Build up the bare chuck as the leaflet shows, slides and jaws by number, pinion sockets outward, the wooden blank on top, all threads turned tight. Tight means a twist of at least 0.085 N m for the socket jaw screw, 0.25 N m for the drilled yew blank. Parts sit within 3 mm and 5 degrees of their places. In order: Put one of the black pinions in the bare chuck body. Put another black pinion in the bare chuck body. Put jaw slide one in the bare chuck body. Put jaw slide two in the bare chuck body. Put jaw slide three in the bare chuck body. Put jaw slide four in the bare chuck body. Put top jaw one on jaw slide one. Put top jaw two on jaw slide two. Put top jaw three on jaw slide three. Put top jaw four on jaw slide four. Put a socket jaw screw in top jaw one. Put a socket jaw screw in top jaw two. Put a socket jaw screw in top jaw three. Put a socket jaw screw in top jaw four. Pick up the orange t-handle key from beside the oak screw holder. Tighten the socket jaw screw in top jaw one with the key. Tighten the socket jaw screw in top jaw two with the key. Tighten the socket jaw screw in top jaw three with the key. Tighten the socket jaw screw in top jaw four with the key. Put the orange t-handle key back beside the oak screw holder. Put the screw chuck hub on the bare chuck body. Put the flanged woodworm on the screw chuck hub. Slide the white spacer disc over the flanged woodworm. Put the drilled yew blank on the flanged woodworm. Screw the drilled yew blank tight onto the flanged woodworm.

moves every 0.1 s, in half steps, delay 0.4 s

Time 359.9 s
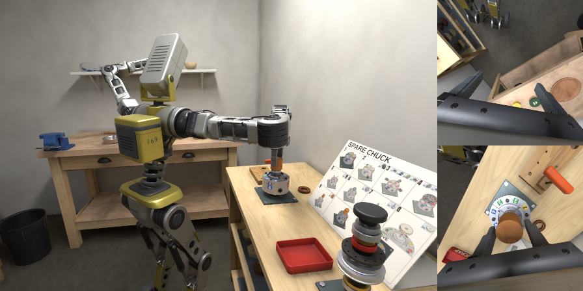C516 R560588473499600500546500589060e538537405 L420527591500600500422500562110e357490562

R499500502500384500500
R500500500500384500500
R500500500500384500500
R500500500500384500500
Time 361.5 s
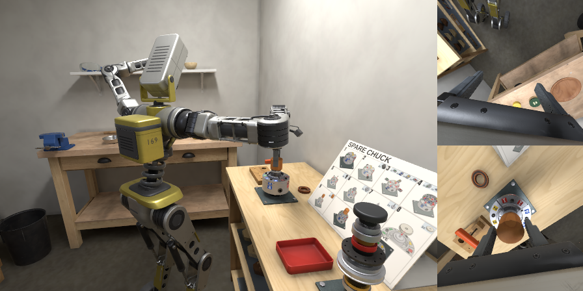C516 R560588473501600500487500401060e538537405 L420527591500600500422500562110e357490561

R500500500500454500500
hold
hold
R500500500500500500460
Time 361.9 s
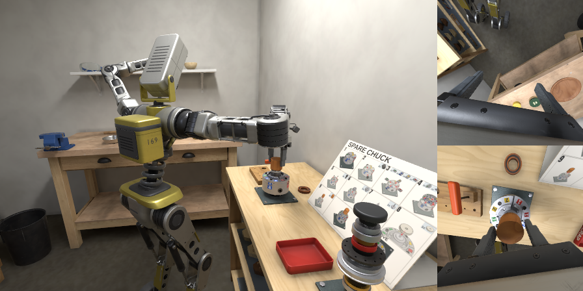C516 R560588473501600500557500418060e538537404 L420527591500600500422500562110e357490561

R500500500500500500460
R500500500500500500460
R500500500500500500490
R500500500500508500490
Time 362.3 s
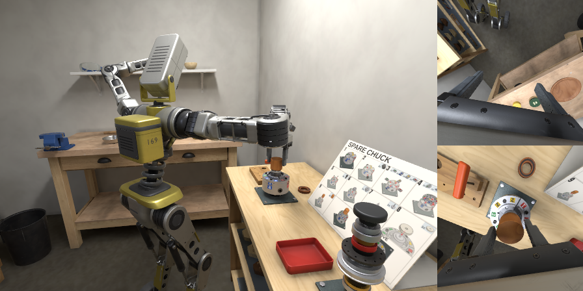C516 R560588473501600501573500431060e538536404 L420527591500600500422500562110e357490561

R500500500500548500490
R500500500500590500500
R500500500500612500500
R500500500500616500500
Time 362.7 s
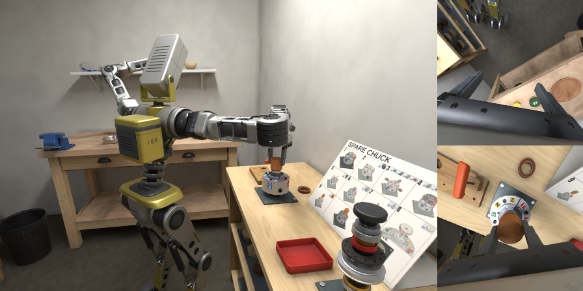C516 R560588473501600501573500431048e538536404 L420527591500600500422500562110e357490561

R500500500500616500500
R499500502500616500500
R499500502500616500500
R499500502500616500500
